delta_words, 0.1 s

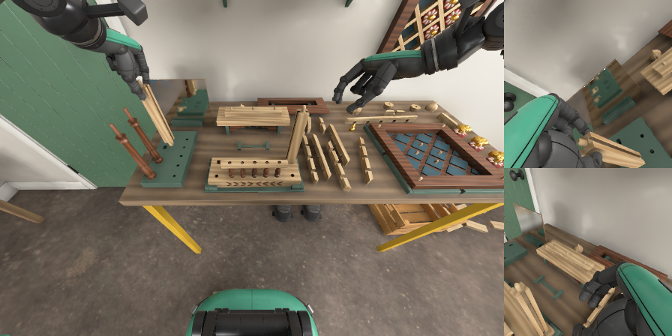R 221 212 370, -53 82 -19, -35 0 94, 28, tips 14 25 124, 24 68 125, 6 68 125, -10 40 66, -22 39 59. L -256 195 394, -9 99 6, 2 6 -100, 9, tips 15 -29 124, 15 -62 125, 6 -44 65, -10 -40 59, -22 -41 53. Base. Head 0 38. Camera 422, 0 78 63, 100 0 0

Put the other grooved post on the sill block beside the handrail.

R right 0 open 1t500499500i500500500m500500500r500500499l500500500 L right 42 up 5 near 17 tipnear 1 close 9t501492498i501507498m500500499r500499499l500499499 B500500500 E501500
